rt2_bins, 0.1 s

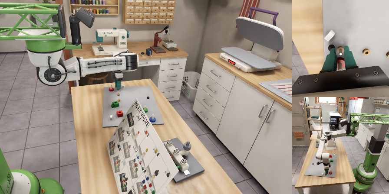R 689 414 35, 0 0 -100, 16 -99 0, 24. Base. Camera 466 -865 769, 28 80 -53, 95 -29 7

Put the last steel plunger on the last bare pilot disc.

0 128 128 128 128 128 128 253 128 128 128
